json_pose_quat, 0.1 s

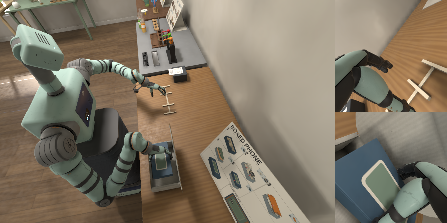R 395 -236 906, -2 -25 -97, 100 0 -2, 81, tips 13 -14 101, 18 93 102, 4 91 105. L 441 215 907, 20 -5 -98, -94 25 -21, 78, tips 12 6 105, 18 -84 106, 4 -85 105. Base. Camera 452 -545 1692, 3 61 -79, 98 -16 -9
{"right": {"position": [0.395, -0.236, 0.906], "rotation": [0.080, 0.700, 0.703, -0.097], "gripper": 0.081, "thumb": [0.013, -0.014, 0.101], "index": [0.018, 0.093, 0.102], "middle": [0.004, 0.091, 0.105]}, "left": {"position": [0.441, 0.215, 0.907], "rotation": [0.065, -0.606, 0.789, -0.082], "gripper": 0.078, "thumb": [0.012, 0.006, 0.105], "index": [0.018, -0.084, 0.106], "middle": [0.004, -0.085, 0.105]}, "base": [0.000, 0.000, 0.000]}

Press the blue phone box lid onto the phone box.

{"right": {"position": [0.394, -0.237, 0.901], "gripper": 0.078, "thumb": [0.012, -0.002, 0.105], "index": [0.017, 0.081, 0.105], "middle": [0.004, 0.082, 0.106]}, "left": {"gripper": 0.077, "middle": [0.003, -0.085, 0.105]}}
